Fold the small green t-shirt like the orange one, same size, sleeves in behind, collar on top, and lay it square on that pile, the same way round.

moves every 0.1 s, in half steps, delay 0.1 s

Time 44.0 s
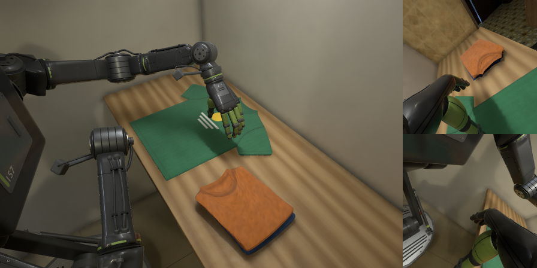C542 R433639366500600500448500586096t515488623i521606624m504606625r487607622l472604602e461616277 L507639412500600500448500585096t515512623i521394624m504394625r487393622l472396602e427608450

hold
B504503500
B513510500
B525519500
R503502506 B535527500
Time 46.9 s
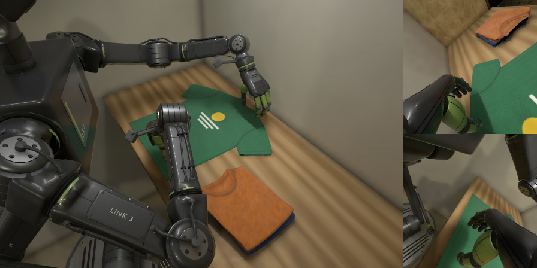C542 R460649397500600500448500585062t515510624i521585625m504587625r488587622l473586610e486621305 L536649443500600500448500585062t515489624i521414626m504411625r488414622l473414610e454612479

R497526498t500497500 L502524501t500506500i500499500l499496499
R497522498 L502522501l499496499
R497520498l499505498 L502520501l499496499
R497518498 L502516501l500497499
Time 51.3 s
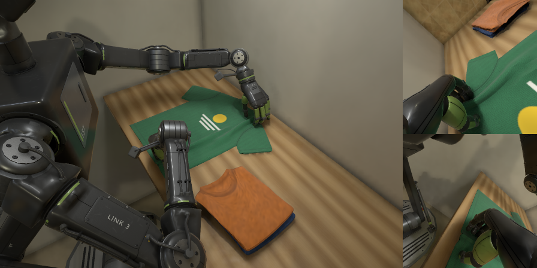C542 R459661396500600501448499586040t514514624i521569626m504570625r488569622l473590609e482626302 L537661444501600499448501585036t515482624i521429626m504431625r488431622l472410609e454616476

Rt501506500i500494500m500495500r500495500 Li500506500m500505500r500505500
Rt501506500i500494500m500495500r500495500 Lt500495500i500506500m500505500r500505500
Rt501506500i500494500m500495500r500495500 Lt500495500i500506500m500505500r500505500
Rt501506500i500494500m500495500r500495500 Lt500495500i500506500m500505500r500505500
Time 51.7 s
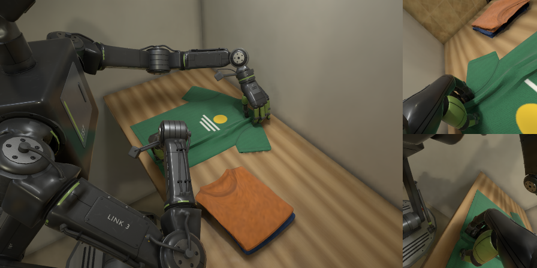C542 R459661396500600501448499586031t514518624i521563626m504564625r488563622l473590609e482626302 L537661444501600499448501585027t515478625i521435626m504436625r488437622l472410609e454616476

Rt500506500i500493500m500495500r500495500 Lt500495500i500506500m500505500r500505500
Rt500506500i500493500m500495500r500495500 Lt500494500i500506500m500505500r500505500
Rt500506500i500493499m500495500r500494500 Lt500494500i500506500m500505500r500506500
Rt501506500i500492499m500495500r500494500 Lt500494500i500507500m500505500r500506500
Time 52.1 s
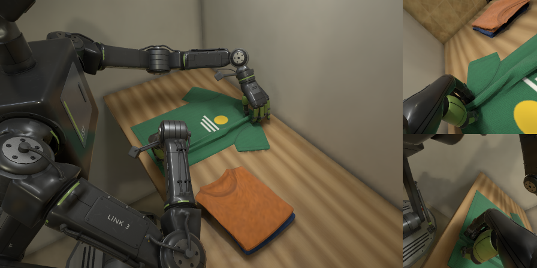C542 R459661396500600501448499585019t514523625i521555626m504558625r488557622l472590609e482626302 L537661444501600499448501585016t515473625i521442626m504442625r488443622l472410609e454616476

Rt501507500i500493499m500495500r500494500 Lt500494500i500507500m500505500r500506500
Rt501507500i500494499m500495500r500494500 Lt500494500i500507499m500505500r500506500
Rt501507500m500494500r500495500 Lt500494499i500507498m500505500r500505500
Rt501508499m500494499 Lt500493499m500505499
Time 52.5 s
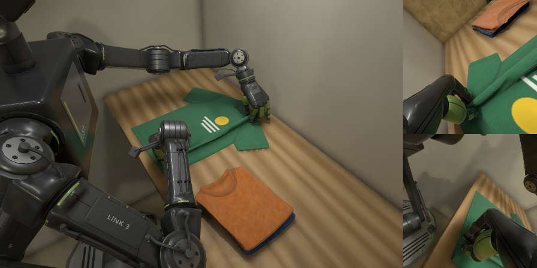C542 R459661396500600501448499586007t514527625i521548625m504552626r488550622l472590609e482626302 L537661444501600499448501585004t515468625i521450626m504448626r488451622l472410609e454616476

Rt501508498m500499499 Lt500494498m500501499
Rt502519494i499492496m500497497 Lt501483495i499509497m500503498
Rt503528489i498486493m501494496l500499500 Lt503472489i498515494m500507496l501501500
Rt504531487i498484492m501492496 Lt503468486i497517492m500508496
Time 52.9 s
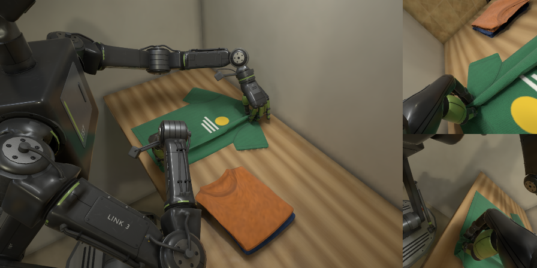C542 R459661396500600501448499585001t514532624i521548625m504549624r488547622l472589609e482626302 L537661444501600499448501585000t515466625i521451625m504450625r488453622l472410609e454616476

Rl500499500 Ll500501500
Rl500498501 Ll500502501
Lm501508496
Lt503469486
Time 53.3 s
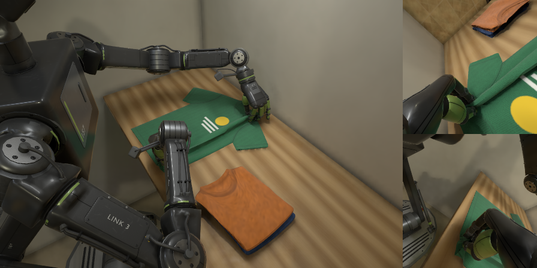C542 R459661396500600501448499585000t515533624i521548625m504549625r488547622l472588610e481626302 L537661444501600499448501585000t515465625i522452625m503450625r488453622l472412609e454616476

R496500503l500501500 L502500497m502508496l500499500
R491492509498500499500 L504490493502500501500t503468486i496517492
R490482510 L504478493
R492472510i498483492 L500468500
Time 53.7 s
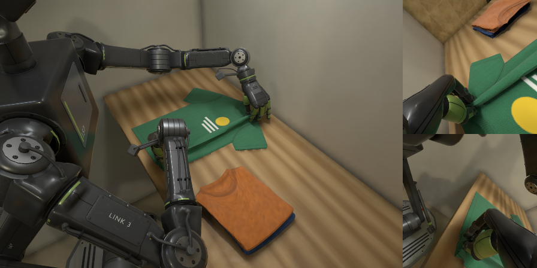C542 R458660397500600500448500585000t515533624i521548625m504549625r488547622l472588610e482626304 L538660443500600500448500585000t516465625i522451625m505450625r488453622l472412610e455616476

R493464508 L495464504
R492462510 L493462508
R492462510 L492460510
R492464510 L491462511
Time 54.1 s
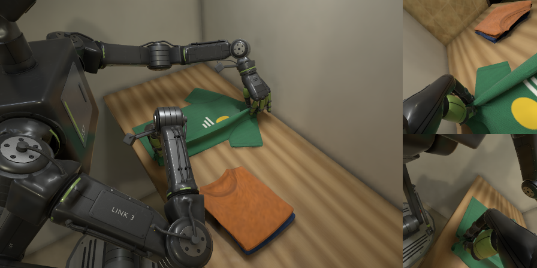C542 R457652400500600500448500585000t514533624i521548625m504549625r488547622l472588610e485624307 L537652445500600500448500585000t516465625i522451625m505450625r488453622l472412610e455613477

R491466511 L491466511
R491470511 L492470510
R493480505 L494478506
hold
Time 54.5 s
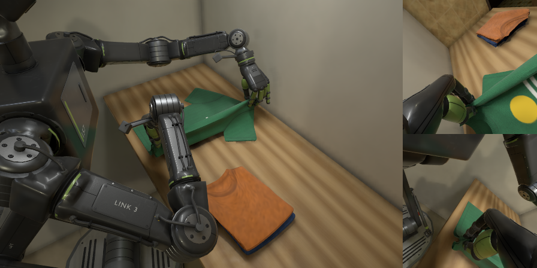C542 R456645402500600500448500585000t514533624i521548625m504549625r488547622l472588610e487620312 L536645447501600500448500585000t516465625i522451625m505450625r488453622l472412610e454610480

R498500499
hold
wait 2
R495492504 L495492504
R491482511 L491482511e495486513
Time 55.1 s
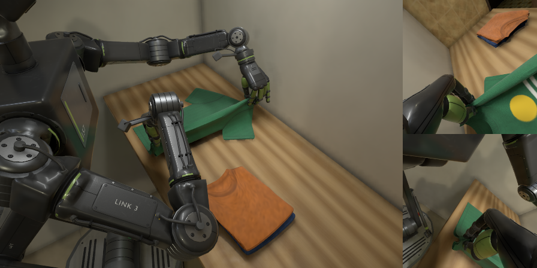C542 R456644402500600500448500585000t514533624i521548625m504549625r488547622l472588610e488620313 L536644447500600500448500585000t516465625i522451625m505450625r488453622l472412610e454610480

R488474518 L488472518
R483468523 L483466523
R481464526 L482462524
R480462528 L482462529
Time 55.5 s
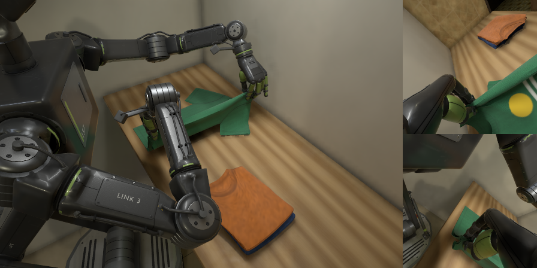C542 R453639406500600500448500585000t514533624i521548625m504549625r488547622l472588610e490617318 L534639451500600500448500585000t516465625i522451625m505450625r488453622l472412610e452607483

R482462529 L480462528
R482462529 L480460528
R480462528 L482460529
R480462528 L482460529
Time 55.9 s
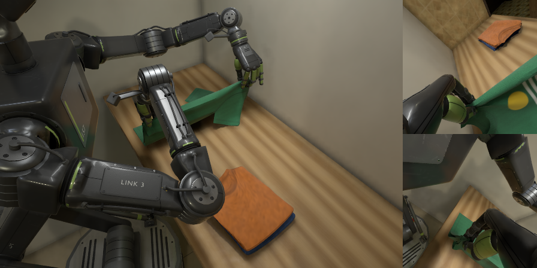C542 R450631412501600500448500585000t514533624i521548625m504549625r488547622l472588610e492612328 L530631457501600500448500585000t516465625i522451625m505450625r488453622l472412610e450604487

R483464527 L481462526
R482466524 L482466524
R484470521502500501500 L484470521
R488472518 L488472518
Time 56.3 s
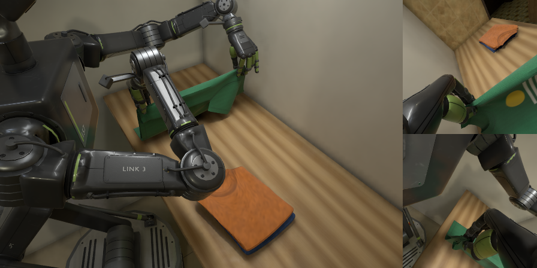C542 R445622419501600500448501585000t514533624i521548625m504549625r488547622l472588610e492606339 L526622464501600500448500585000t516465625i522451625m505450625r488453622l472412610e447600491

R489478515 L489478515
R490484510 L490484510
R493492505500500500500 L493492505
L497496501
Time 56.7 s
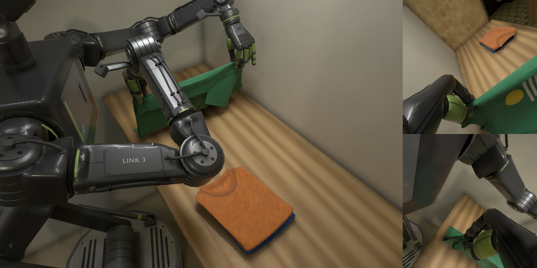C542 R444618422500600500448500585000t514533624i521548625m504549625r488547622l472588610e492603343 L524618467501600500448500585000t516465625i522451625m505450625r488453622l472412610e446598492

hold
hold
hold
hold
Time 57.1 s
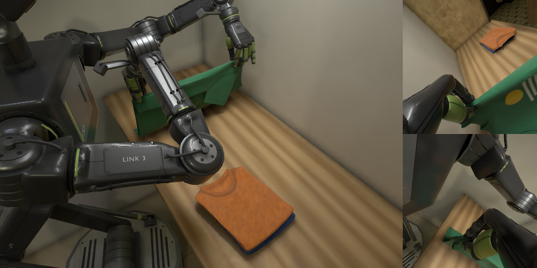C542 R443617422500600500448500585000t514533624i521548625m504549625r488547622l472588610e492603344 L524617467500600500448500585000t516465625i522451625m505450625r488453622l472412610e446598492

R499502497 L497500496
hold
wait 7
R498506495 L500504496
R499514493 L501512494
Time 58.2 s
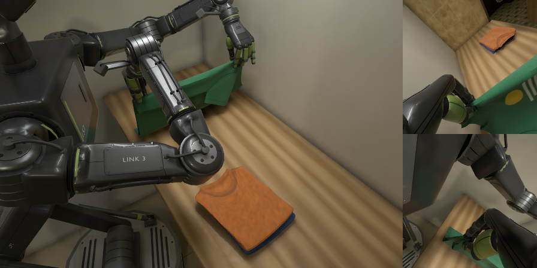C542 R443617422500600500448500585000t514533624i521548625m504549625r488547622l472588610e492603343 L524617467500600500448500585000t516465625i522451625m505450625r488453622l472412610e446598492

R502520492 L502518492
R502522492 L500522491
R501526489 L502526488
R503530486 L505528487
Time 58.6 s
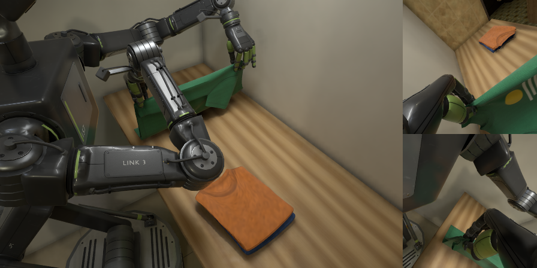C542 R444621421500600500448500585000t514533624i521548625m504549625r488547622l472588610e492606341 L524621466500600500448500585000t516465625i522451625m505450625r488453622l472412610e446600492

R507530483 L507530483
R510530478 L510530478
R513528473 L513528473
R516528468 L518528469
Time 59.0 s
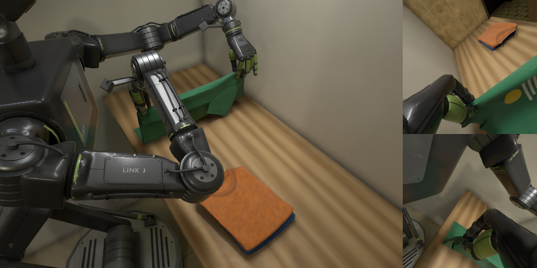C542 R446627418500600500448500585000t514533624i521548625m504549625r488547622l472588610e492610336 L526627463500600500448500585000t516465625i522451625m505450625r488453622l472412610e447603490

R518530464 L519528465502500501500
R519534462502500501500 L519530462503500502500
R519536462503500502500 L519534462503500502500e518504480
R519540462503500502500 L518538464505500503500
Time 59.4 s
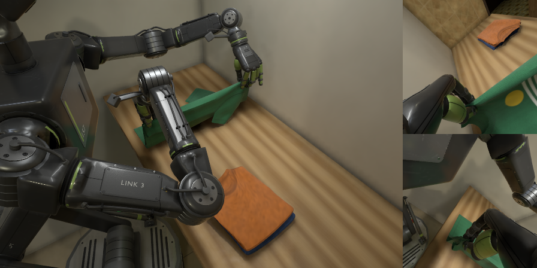C542 R450634411500600501448499585000t514533624i521548625m504549625r488547622l472588610e491615325 L530633456499600501448499585000t516465625i522451625m505450625r488453622l472412610e451605486

R518542464505500503500 L519538465506500501500
R517542466507500504500 L519542467508500502500
R516540468507500504500 L516540468510500503500
R514536471507500504500 L514534471509500505500
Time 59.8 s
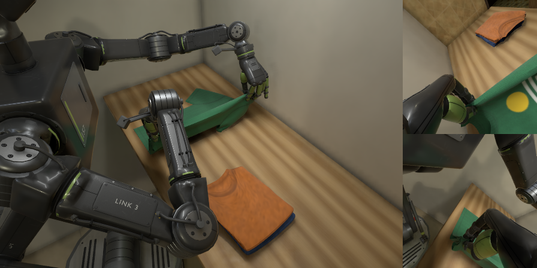C542 R455642404497600505448494585000t514533624i521548625m504549625r488547622l472588610e487621312 L535642449497600505448494585000t516465625i522451625m505450625r488453622l472412610e455606481

R508524482 L507520483
L501506494
hold
R497500501
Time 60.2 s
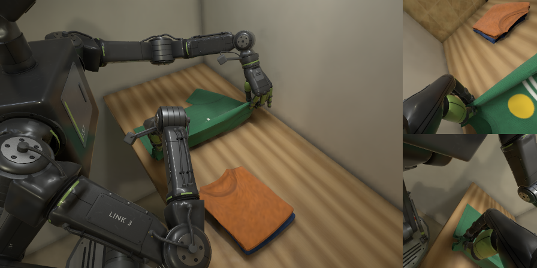C542 R457647400495599509448490585000t514533624i521548625m504549625r488547622l472588610e484624305 L537647445495599509448489585000t516465625i522451625m505450625r488453622l472412610e458607477

hold
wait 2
R497500501
hold
hold
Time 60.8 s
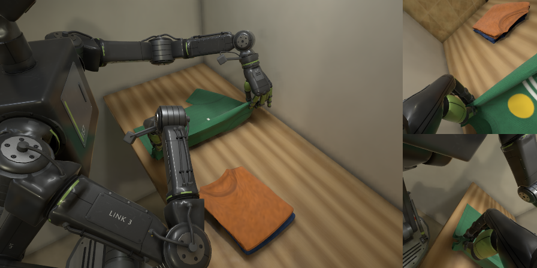C542 R457647400495600508448490585000t514533624i521548625m504549625r488547622l472588610e484624305 L537647445495599509448490585000t516465625i522451625m505450625r488453622l472412610e458607477

hold
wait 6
R503512490503500502500 L503512490503500502500
R508522482507500504500 L510522483507500504500
R512530475509500505500 L512528475509500505500
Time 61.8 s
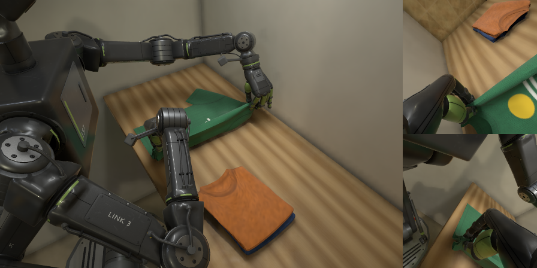C542 R457648399494599510448488585000t514533624i521548625m504549625r488547622l472588610e483624304 L537648444493599510448488585000t516465625i522451625m505450625r488453622l472412610e459607476

R512530475509500505500 L512528475509500505500
R513530473509500505500 L513528473510500503500
R517528470507500504500 L516524472508500502500
R519524467505500503500 L518520469505500503500
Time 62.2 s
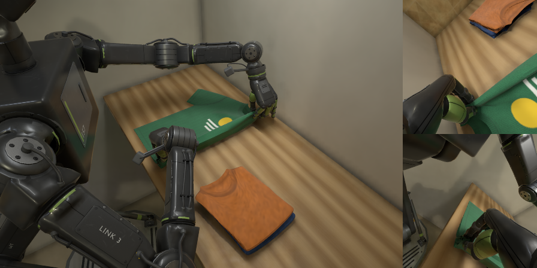C542 R460654394490598517449481584000t514533624i521548625m504549625r488547622l472588610e478627294 L541654439490598517449480584000t516465625i522451625m505450625r488453622l472412610e463607469

R517518466503500502500 L519516467505500503500
R517514466503500502500 L518514464506500501500
R517512466503500502500 L518510464504500500500
R518510469 L518508469
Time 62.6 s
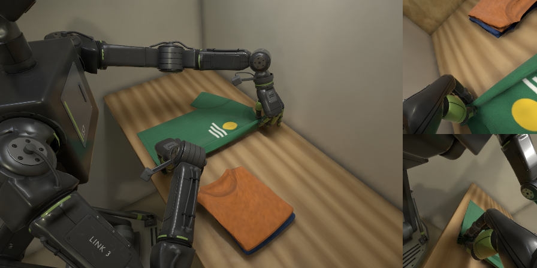C542 R465658387488597520449477583000t514533624i521548625m504549625r488547622l472588610e473627286 L545658432488597520449476583000t516465625i522451625m505450625r488453622l472412610e468606459

R516506472 L515504474
R510504478 L509504480
R506504485 L506502485
L502502492
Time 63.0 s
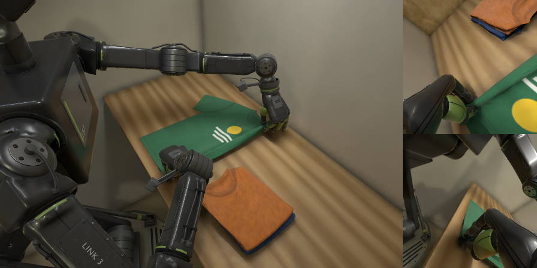C542 R468659382487597520449476583000t514533624i521548625m504549625r488547622l472588610e471625281 L548659427488597521449476583000t516465625i522451625m505450625r488453622l472412610e471604452

R499502497
L500500500500500500500
hold
hold
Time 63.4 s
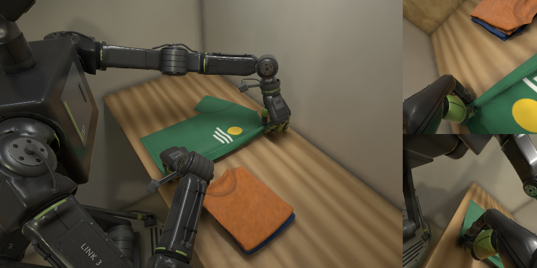C542 R468659381487597520449476583000t514533624i521548625m504549625r488547622l472588610e470625280 L549659426488597521449476583000t516465625i522451625m505450625r488453622l472412610e472603450

L497500501
hold
Rt504526490i499486494m500494497r499502500 Lt503472488i497514493m500506496r499498500
R497500501498500499500t502511496i500501499m500506499r499509501l501494501 L497500501498500499500t501488495i499498500m499494499r499489501l500506501
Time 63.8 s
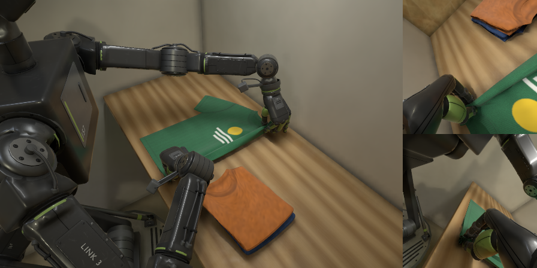C542 R468659381487597520449476583000t514533624i521548625m504549625r488547622l472588610e470625280 L549659426488597521449476583000t516465625i522451625m505450625r488453622l472412610e472604450

R498500499497500498500t501494500i501518501m500516500r499522501l501489500 L497500501497500498500t500507499i500483500m499483501r498477502l501512500
R500500500496500495500t501488500i502523500m500522501l501489499 L500498500495500497500t499515500i500479500m500480501r500479501l502514500
R501500498496500495500t501484501i501522498m500516500r500514500l500494498 L500498496495500497500t499519501i498480499m500484500r500486499
R500498496495500497500t500491501i500512499m500509500r501504499l499500499 L501500494495500497500t499511501i499490500l500500499
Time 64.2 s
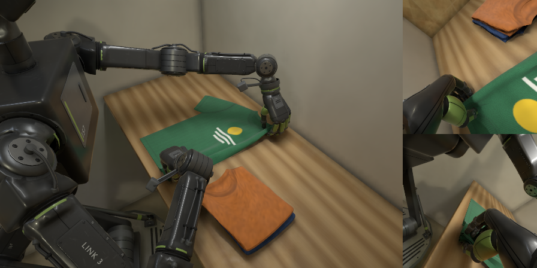C542 R469659381490598518449479583025t515526624i521566626m504567625r487567623l473575610e471625281 L549659426489598518449479583025t515473624i522433626m504432626r487432623l473426610e471604451

R499498493495500497500i500503500r501504499l500500499 L501500494495500497500t500503501i499497500r501497499l499498499
R501500494495500497500 L500500496493500496500r501498499
R502500497493500496500t500501500 L500500496493500496500t500499500
R502500497493500496500 L500500496493500496500m500501500
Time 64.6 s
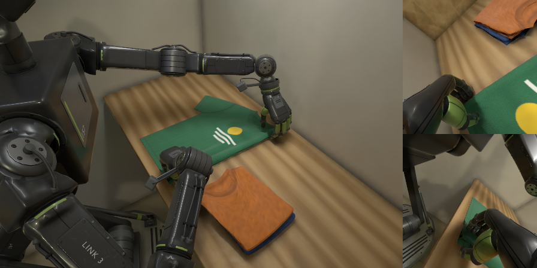C542 R469659379492599514449484584037t515520625i521573625m504573625r488572622l473575609e472623281 L550659424491599514448484584037t515479625i521427625m504427625r488427622l472425609e471605452

R500500496493500496500l500500501 L501500494494500494500
R500500496495500497500 L502500497496500495500
R500500496495500497500 L502500497495500497500
R500502496495500497500 L500500496495500497500
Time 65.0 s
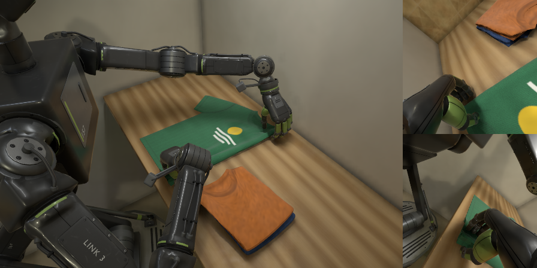C542 R470658378494599509448489585036t515521624i521573625m504573625r488573622l472575609e473622281 L550658423494599510448489585036t515479625i521427625m504428625r488427621l472425609e470607453

R499502497 L497502496497500498500
L498500499
hold
hold
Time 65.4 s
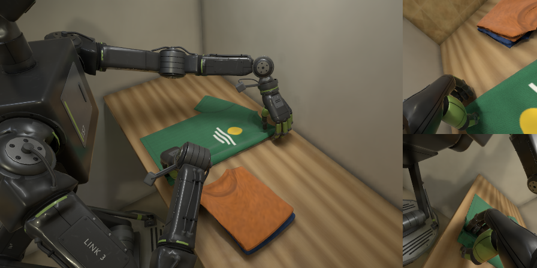C542 R470659378495600508448491585036t515521624i521573625m504573625r488573622l473575610e474622282 L551658423496600508448491585036t515479625i521427625m504428625r488427621l472425609e470607454

hold
hold
hold
L497502501
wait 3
R500492496499500497500t500488500i500512500m500512500r500511500l500512500 L494490506498500499500t500512500i500489500m500488500r500488500l500488500
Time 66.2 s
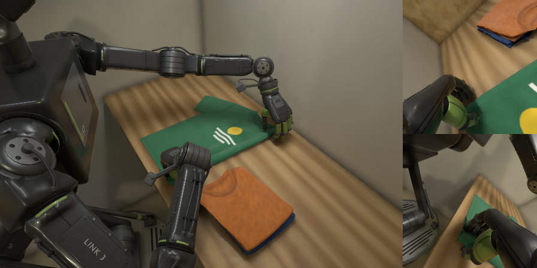C542 R470659378495600508448491585036t515521624i521573625m504573625r488573622l473575610e474622282 L551659423495600508448491585036t515479625i521427625m504428625r488427621l472425609e470607454

R502482492497500496500t500487500i500513500m500513500r500512500l501511500 L490480513497500498500t500513500i500487500m500487500r500487500l500487500
R498472499495500497500r500511499 L489472516495500497500i500490500
R493468512495500497500l500503499 L489468516m500496500
R486466524497500498500r500502500 L485466523497500498500
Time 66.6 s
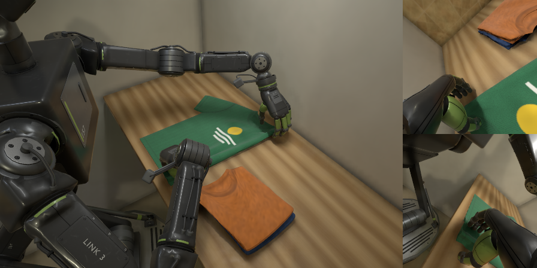C542 R471655377497600506448494585060t515510625i521585625m504585625r488584622l473586610e475620282 L549655425497600505448494585060t515490625i521415626m504416625r488415621l472412609e468608458

R479468534497500498500 L479468534495500497500e480496548
R470472545497500498500l500501500 L472474546495500497500
R465478554497500498500 L467478555497500498500
R463484562497500498500 L462486559497500498500
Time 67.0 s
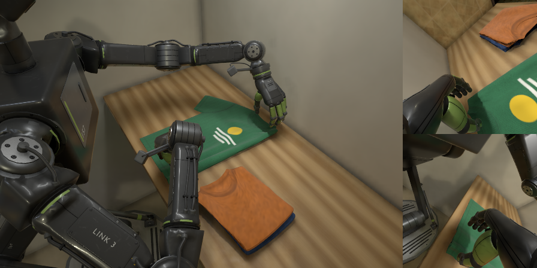C542 R467648384498600503448497585062t515508624i521585625m504585625r488586622l472588609e481619290 L545648432499600503448497585062t515492625i521415626m504415625r488414621l472412609e464608467

R461490565497500498500 L459490564497500498500
R459496566 L459494566
R459500564 L459500564497500501500
R462502559e512502569 L463504557
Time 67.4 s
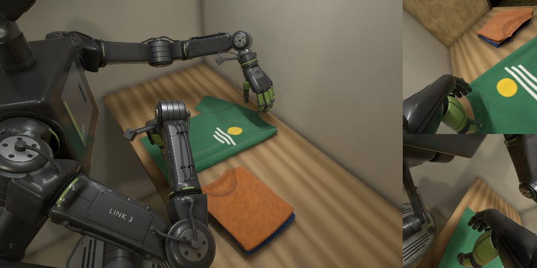C542 R459646397500600500448500585062t515508624i521585625m504585625r488586622l473588609e486620307 L537645445501600501448500585062t515492625i521415626m504415625r488414621l472412609e455610479

R466506552 L466506552
R472510542 L471510543
R477512533 L478512536
R484512525 L485512523
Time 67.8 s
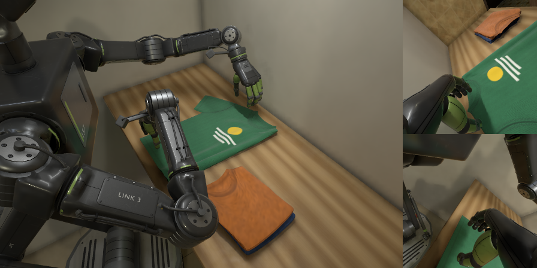C542 R452647409500600499448501585062t515508624i521585625m504585625r488586622l473588609e488621320 L530647457500600500448500585062t515492625i521415626m504415625r488414621l472412609e448611486

R486512517 L487512516
hold
R497502501
L498500499
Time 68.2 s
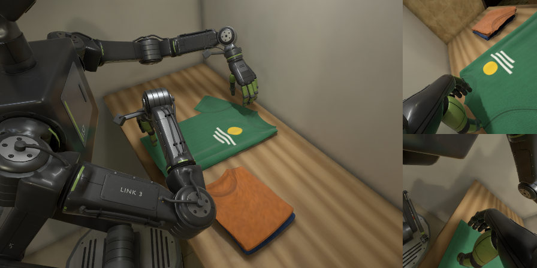C542 R449649413500600500448500585062t515508624i521585625m504585625r488586622l473588609e487623325 L527649461500600500448500585062t515492625i521415626m504415625r488414621l472412609e445612488

hold
R499502497 L498502499
R500512496502500501500 L499510493
R504522493 L501520489498500499500
R505528491502500501500 L501528489
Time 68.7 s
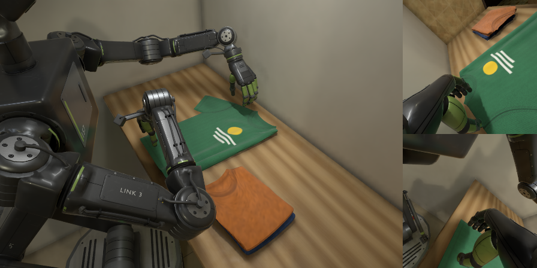C542 R449650413500600500448500585062t515508624i521585625m504585625r488586622l473588609e487623324 L527649461500600500448500585062t515492625i521415626m504415625r488414621l472412609e445612488

R502530492 L502530492
R501532494 L501530494
R500532496 L500530496
R499526497 L499528497e497504501
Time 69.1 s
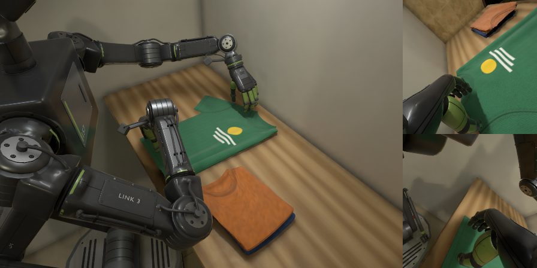C542 R450656411499600501448499585062t515508624i521585625m504585625r488586622l473588609e485626321 L528656459500600499448501585062t515492625i521415626m504415625r488414621l472412609e445615486

R498522499 L498522499e497502501
R498516499 L498512499
R498512499 L497510496
R499508497 L498508499
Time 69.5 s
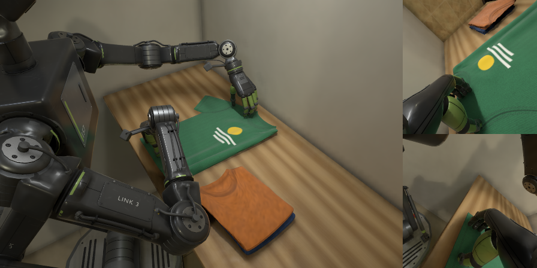C542 R450660411499600501448499585062t515508624i521585625m504585625r488586622l473588609e483628320 L528660459500600499448501585062t515492625i521415626m504415625r488414621l472412609e445616486

R499508497 L498508499
hold
hold
Rt500505500i500494500m500495500r500495500l500495500 L499506497t500495500i500504500m500505500r500505500l500505500
L501506494
